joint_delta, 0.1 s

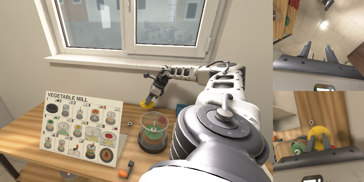R joints 92 102 -108 70 -61 59 -58, 318 -660 959, 42 12 -90, 27 -96 0, 25. L joints 93 63 -69 121 104 -109 91, 350 251 1138, 0 0 -100, -50 87 0, 49. Torso joints 477. Base. Head -62 29. Camera 83 -80 1376, 41 -77 -49, -88 -47 0

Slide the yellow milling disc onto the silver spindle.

R510490531453522619320476
